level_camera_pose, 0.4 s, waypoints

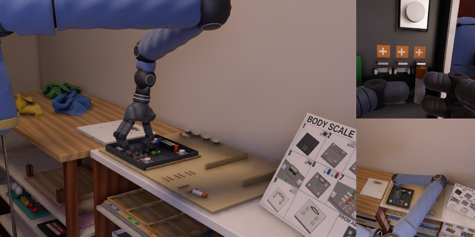R -154 545 1593, -16 98 -12, -77 -20 -60, 14, tips 0 -19 159, 15 18 160, -15 18 160. Base. Camera 588, 0 26 97, 100 -2 0
R462636648484598488423480440014t500500500i500500500m500500500 B500500500

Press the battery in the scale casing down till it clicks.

R463641649484598488423480440014i500499500
